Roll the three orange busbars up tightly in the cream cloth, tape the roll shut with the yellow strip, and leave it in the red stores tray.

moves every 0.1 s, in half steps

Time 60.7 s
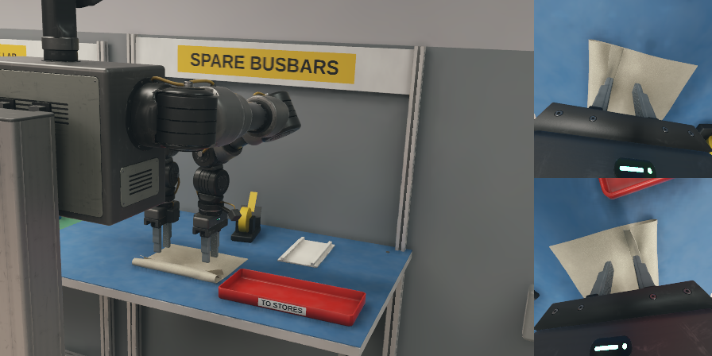C513 R466648628500600500459500409035e505544595 L431648643500600501540500591036e381543650

L500492500
hold
hold
hold
hold
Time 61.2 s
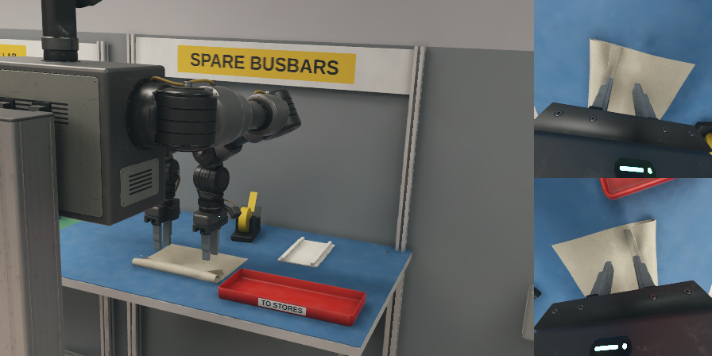C513 R466646628500600500459500409035e505544595 L432646643500600500540500591036e381543650

R493500490525492502522 L513502476498500496522
R486498480551486505500e563504464 L527506453497500495500
R484494470559484508500 L532506441497502495500
R483492468559484508500 L532504441497502493500
R483492473553484506500 L528506450497500493500e514512491
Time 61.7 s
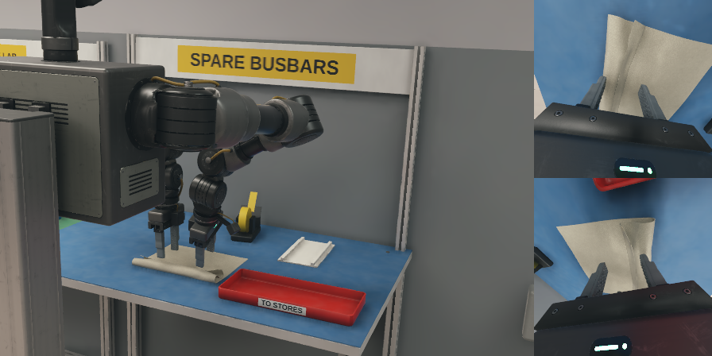C513 R463645623494592539469535412057e519548586 L438647632504600498541500591058e385546649

R481492478549486506500 L521510459497500493500e514510491
R482494480545488506500 L513512472
R488496479535490504500 L508514483
R492494482530492504500e543594407 L506514493
R491494484528492504500e531606400 L501516497
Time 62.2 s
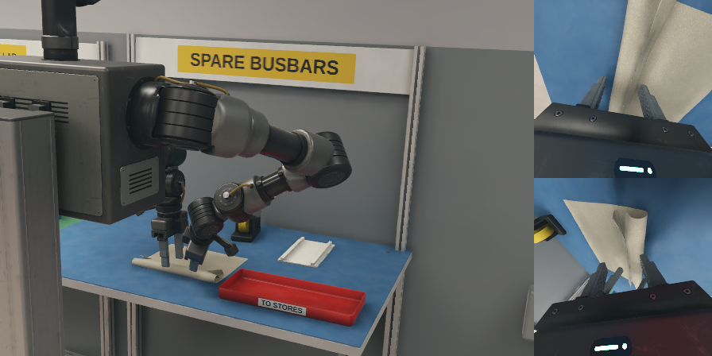C513 R458644617484572568475564427057e534567566 L442651625508600497541500591058e388549647

R493492485530492504500e512614393 L499518498
R491490484537490505500e495612394 L500520500
R491490480544490504500 L500526500
R496490482538492502500 L499520498
R500494491522496501500 L500510500
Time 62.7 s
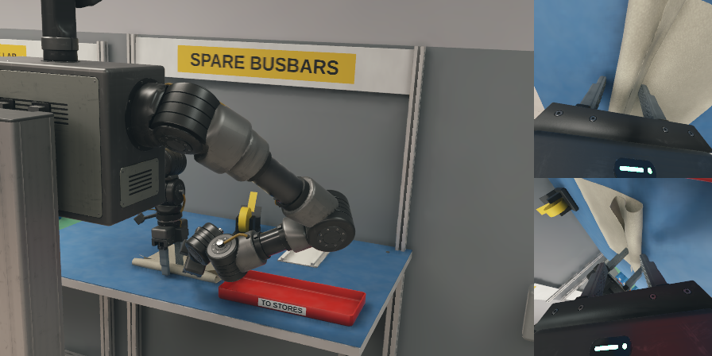C513 R456641612476548585478582447057e534592542 L442656625508600497541500591058e388553646

L498504501500500500460
L498502501500500500460
L498500501500500500460
L500500500500500500460
L500500500500500500462
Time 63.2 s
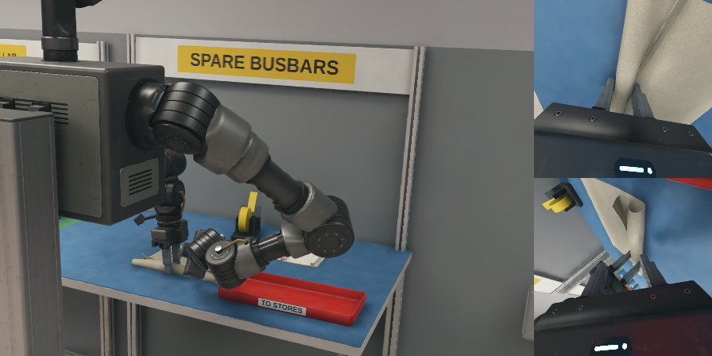C513 R456641612476544586478584450057e533593541 L442656625508600497541500591024e388554646

hold
hold
hold
L500500500
L500494500
L500488500496500502500
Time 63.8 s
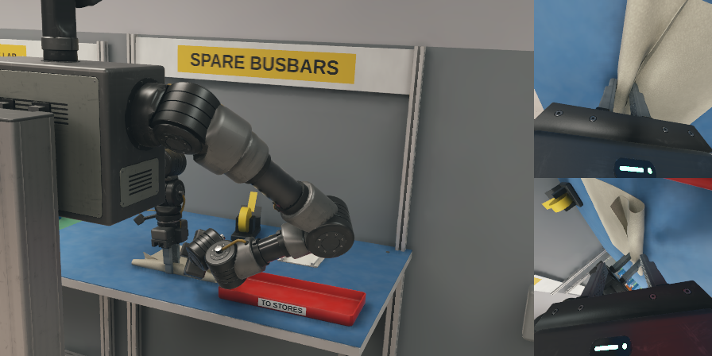C513 R456641612475544586478584450057e533593541 L442656625508600497541500591023e388553646

L500480500491500504500
L499472498481500507500
L501466497472500511500
L500468500467500515500
L500476500464500517500
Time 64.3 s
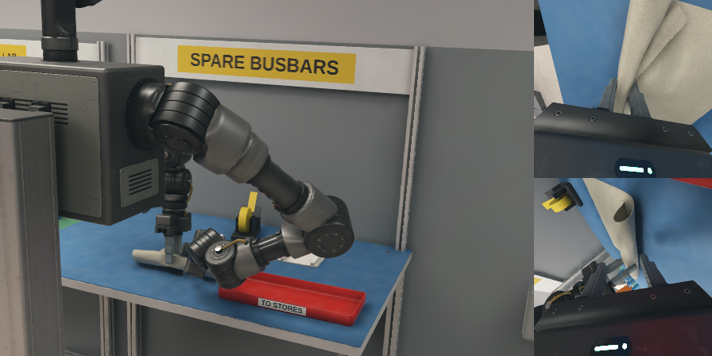C513 R456641612475544586478584450057e533593541 L441650625500598480540518590023e389550646

R496502502 L499480498462500518500
R488502508 L498486496465500516500
R480504518 L499490498471500513500
R471510529 L499496498478498510500
R468514537 L502496499487498506500
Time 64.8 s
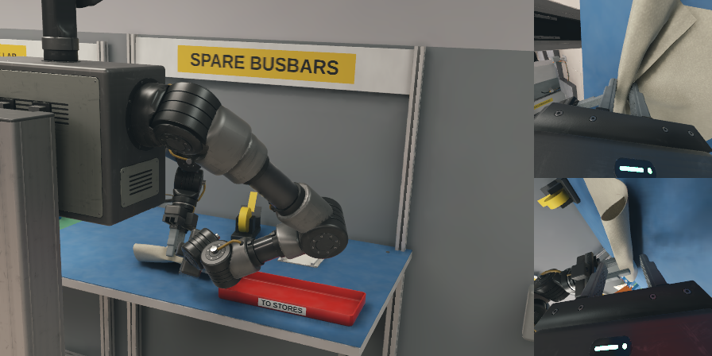C513 R452643616475544586478584451057e530595545 L441646625486585449535552578023e401553638

R469516543 L500498500494500501500
R475518542e473502541
R483516534
R490508522
R495504509
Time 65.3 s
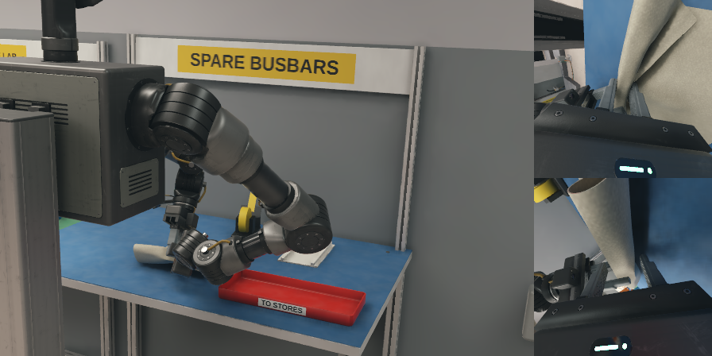C513 R446647626476544586478584451057e524596553 L441647625486584447534554577023e402554637

R499500498500500500460
R501500497500500500460
R499500498500500500460
L500498500
R498500501500500500460
